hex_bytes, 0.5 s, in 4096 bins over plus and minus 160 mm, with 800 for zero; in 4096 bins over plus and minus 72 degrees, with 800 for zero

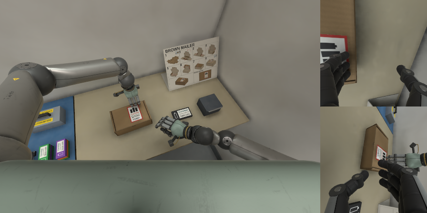R 8 649 251, -75 54 38, -36 -82 45, 20, tips 0 -19 145, 23 18 147, 0 18 147, -23 18 146. L -179 705 483, -7 97 24, -36 -25 90, 99, tips 0 59 145, 23 -58 147, 0 -58 146, -23 -58 146. Base. Head 0 60. Camera 813, 0 87 50, 100 0 0

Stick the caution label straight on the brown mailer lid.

800800800800800800D6E8008008008008008008008008008008008007F66727868017FE7FA3668008008008007F17FE800800800800800800800800800800800
